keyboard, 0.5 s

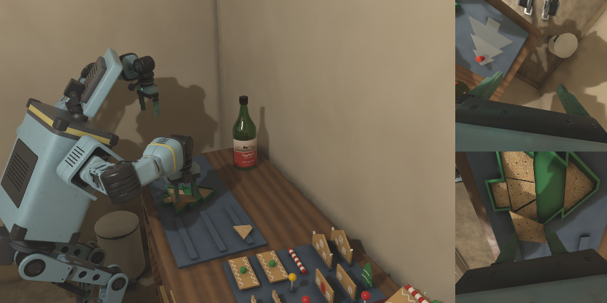R -181 784 1261, 0 100 -1, 89 0 46, 53. L -372 610 1715, 0 100 0, -65 0 76, 110. Base. Camera 855, -1 43 90, 100 3 0

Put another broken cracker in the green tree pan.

R> d5 f8 w58 e4 x2
